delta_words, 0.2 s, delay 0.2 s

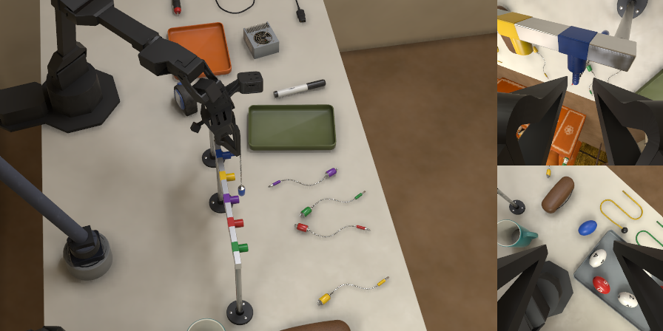R 6 1246 499, 37 88 29, 78 -13 -62, 66. L -39 1336 1029, 41 87 -26, -17 35 92, 25. Camera 2362, -1 81 59, 100 1 0

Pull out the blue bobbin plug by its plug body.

R right 0 tipaway 0 L right 4 down 10 near 2 tipaway 0
